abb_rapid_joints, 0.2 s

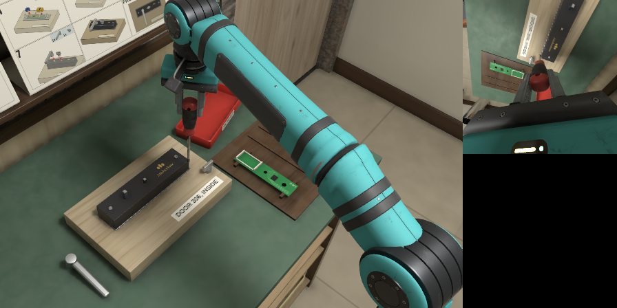R joints 7 14 68 0 97 45, 787 -93 275, 1 0 -100, 79 61 1, 31. Base. Camera 250 427 992, 41 -52 -75, -72 -69 8
MoveAbsJ [7.4,14.1,68.2,0.2,96.9,45.2], vmax, fine, tool0;
g_MoveTo 31.2;
Set_base [0.0,0.0,0.0];

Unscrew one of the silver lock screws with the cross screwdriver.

MoveAbsJ [6.8,17.9,63.1,0.0,98.3,67.4], vmax, fine, tool0;
g_MoveTo 21.5;
